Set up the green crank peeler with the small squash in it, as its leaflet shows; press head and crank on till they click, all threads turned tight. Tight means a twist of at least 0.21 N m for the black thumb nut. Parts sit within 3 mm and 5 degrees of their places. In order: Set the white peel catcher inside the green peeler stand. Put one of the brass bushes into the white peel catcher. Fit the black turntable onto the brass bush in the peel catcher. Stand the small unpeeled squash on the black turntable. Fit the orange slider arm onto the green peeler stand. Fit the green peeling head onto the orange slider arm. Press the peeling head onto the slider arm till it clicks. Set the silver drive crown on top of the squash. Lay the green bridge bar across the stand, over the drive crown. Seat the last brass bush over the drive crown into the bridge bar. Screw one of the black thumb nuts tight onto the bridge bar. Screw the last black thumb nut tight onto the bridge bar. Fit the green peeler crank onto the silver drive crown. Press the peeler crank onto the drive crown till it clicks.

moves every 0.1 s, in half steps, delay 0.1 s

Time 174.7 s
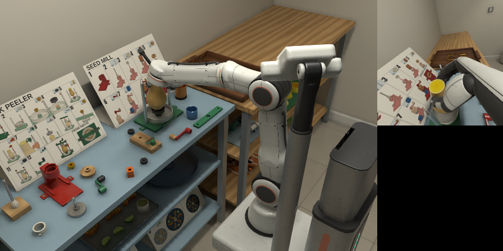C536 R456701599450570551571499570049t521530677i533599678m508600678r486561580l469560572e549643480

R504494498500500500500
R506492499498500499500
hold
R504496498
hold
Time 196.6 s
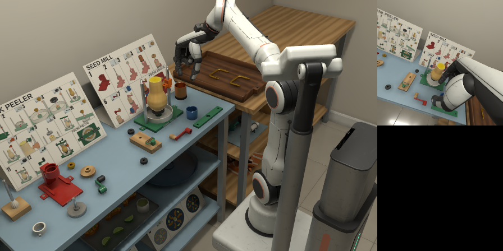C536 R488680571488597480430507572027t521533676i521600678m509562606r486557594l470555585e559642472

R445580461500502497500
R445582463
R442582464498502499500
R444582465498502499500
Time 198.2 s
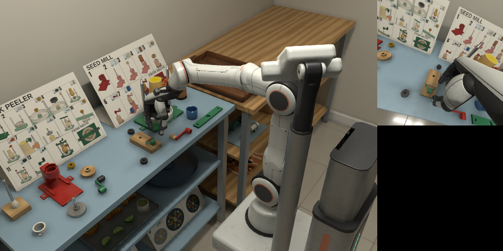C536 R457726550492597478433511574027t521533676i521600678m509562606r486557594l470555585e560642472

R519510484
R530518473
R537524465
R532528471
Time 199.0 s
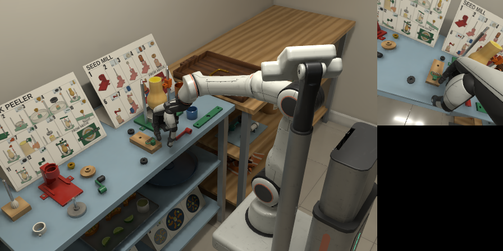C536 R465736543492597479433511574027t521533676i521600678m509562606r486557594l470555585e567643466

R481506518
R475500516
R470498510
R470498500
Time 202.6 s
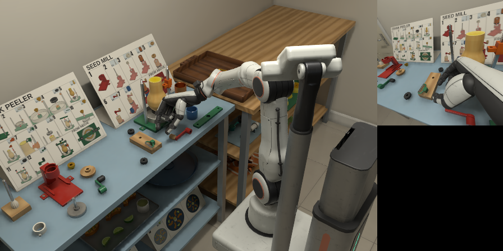C536 R464732558456571445423501563015t521541677i524591678m506562606r486557594l470556584e553644489

R491502486500504500500i501501501m499500499
R481506476500508500500i501501501
R471510463502510501500i501501500
R469514459502510501500i501501500m499500500
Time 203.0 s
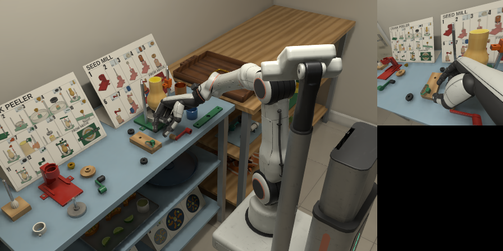C536 R459734553453571447426501567015t521541677i526591678m506562605r486557594l470556584e554643485

R475516464501508498500i501501500
R482518474500506500500t500505500i500498500m499500500
R488518483
R494514491t500505500m499500500
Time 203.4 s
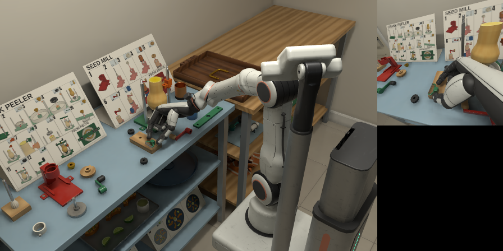C536 R454738547451571449429500570011t521544677i527590678m505562605r486557594l470556584e555643482

R500506497t500505500i500498500
Rt500504500m499500500
Rt500504500i501498500m499500500
Rt500499500i501497500m499500500
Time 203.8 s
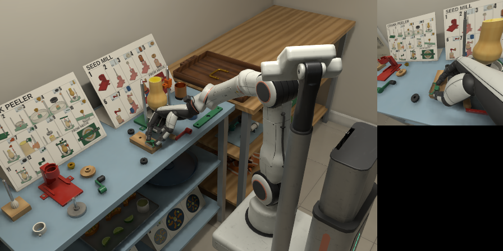C536 R454739547451571450429500570006t521549677i527589678m504562605r486557594l470556584e554643482

Rt500499500i499496500m500500501
Ri498496500m501500501
Ri497496500m502500501
Ri498495500m502500500
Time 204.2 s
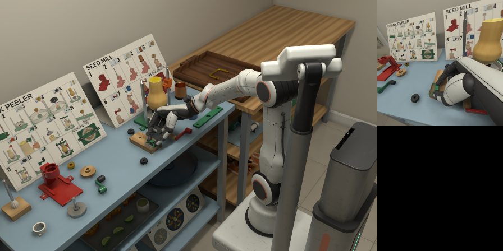C536 R454739547451571450429500570004t521548677i527586679m505561605r486557594l470556584e554643482

Ri498495500m502500500
Rt500503499i498498499
R501492498t501507498i500495497m501500497r500500497l501500498
R501482498t501509497i500494497m501500495r500500496l501500496
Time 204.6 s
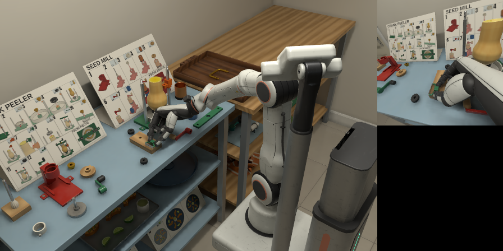C536 R454739547451571450429500570003t521548677i524582678m507562606r486557594l470556584e554643482

R502468501r500500496
R505458504t501508498i500493498m501500495r500500496l501501496
R512446514t501508498i500492498m501500496r500500496l501501496
R522434527t501509498i500491497m501500496r500500496
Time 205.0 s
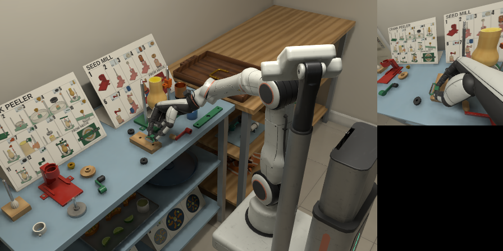C536 R455730548451571450429500570002t521549676i524582678m508562599r486557588l470557579e557642478

R530424540t501511497i501490497m501500496r500501496l500501497
R533418545t501513496i501488496m500500496r499501496l500501497
R535414549501498498500i502488496m500500496r499501496l500501497
R536418552m500500496r499501496l500501497
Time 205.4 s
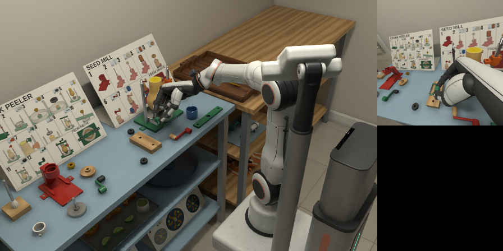C536 R461715557451571450429500570001t520550676i523582678m509562595r486558584l470558575e558642477

R531420558500500500500m500500496l500501498
R525424566
R518434576m500502498r500502499
R511442581
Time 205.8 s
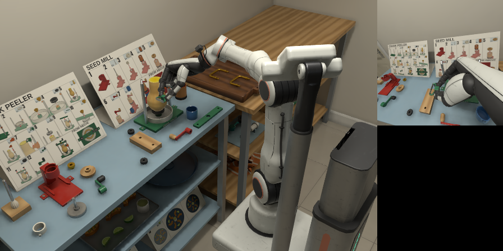C536 R467698570451572451429500571001t520550676i523582678m509562590r486559580l469559573e556642482

R505450589502500501500
R499458592
R496466595
R494470591
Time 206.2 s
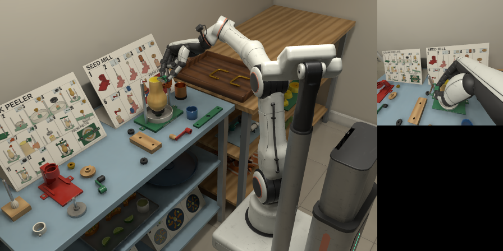C536 R468687590451572451429500570002t520550676i523582678m509564589r486560580l469559573e553646499

R492474584502502501500
R492480577
R494498561
R497522540
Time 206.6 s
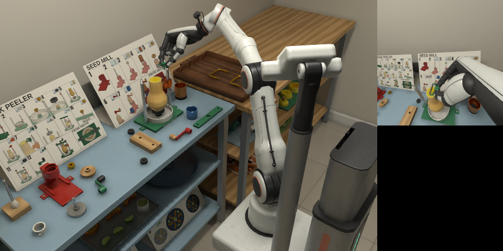C536 R467682609452573451429500570002t520550676i523582678m509564589r486560580l469559573e549655518

R498546519
R499560504
R498562499
R500552497
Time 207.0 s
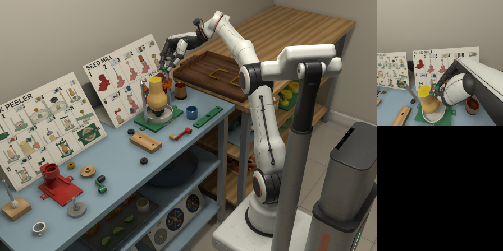C536 R466695613451572451429500571002t520550676i523582678m509564589r486560580l469559573e548658523

R500542497
R498532496t500512497m500500499r500501499
R498520496
R500508497
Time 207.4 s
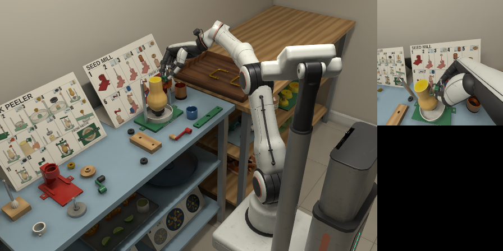C536 R466702612451572451429499571002t519550676i523582678m509564589r486560580l469559573e548658522

hold
hold
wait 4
R500496497496502499500
R500494497491502498500
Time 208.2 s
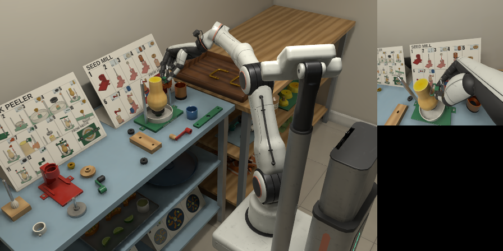C536 R466703612451572451429499571002t519550676i523582678m509564589r486561580l469559573e548658522

R501496498490502500500
R501496498490502500500
Rt503513496
hold
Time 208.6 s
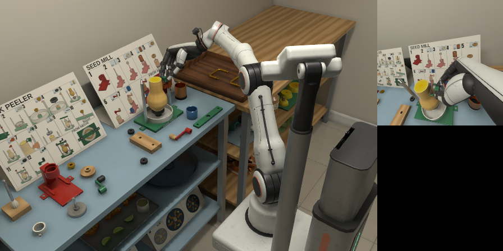C536 R466702612450569447431505572002t519550676i523582678m509564589r486561580l469559573e547659524

R500498497500500500500
hold
hold
R501502498
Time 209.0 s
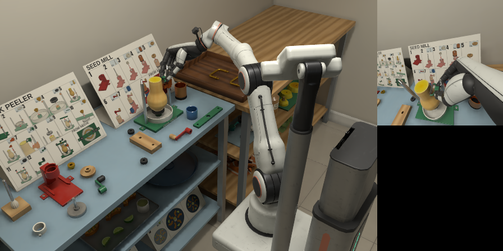C536 R466702612450569447431506572002t519550676i523582678m509564589r486561580l469559573e547659524

R501508498
R501512498
R501510498
hold
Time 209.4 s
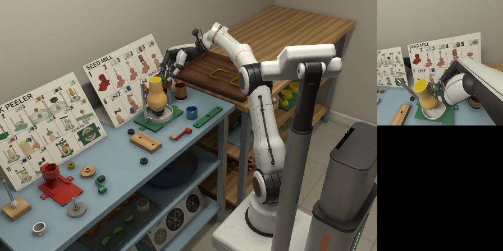C536 R466704612450569447431506572002t519550676i523582678m509564589r486561580l469559573e547659524

R502500497
hold
hold
hold
